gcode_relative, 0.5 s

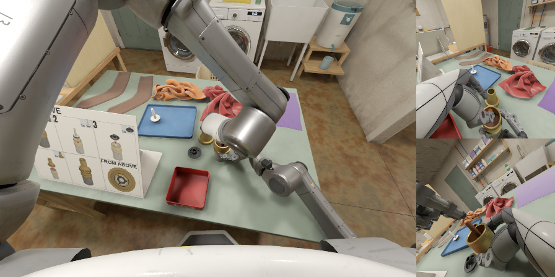R 465 -71 76, 25 92 -31, 97 -26 0, 56, tips 13 18 133, 26 90 138, 7 92 135, -11 46 61. L 468 -62 172, 36 -27 -89, -60 -80 0, 18, tips 15 -26 134, 16 -75 136, 7 -47 78, -11 -44 71. Camera 128 -5 592, 59 -2 -80, -3 -100 0

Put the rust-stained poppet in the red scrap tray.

T1 G91 G1 X0.2 Y0.2 Z-0.1 A0.0 B0.0 C0.0 S41.4
T2 G91 G1 X0.3 Y-1.0 Z-4.1 A0.0 B0.1 C-0.3 S15.6
T2 M100 (thumb) 1.5 -2.1 0.0
T2 M100 (index) 0.1 2.6 0.1
T2 M100 (middle) 0.1 0.1 1.3
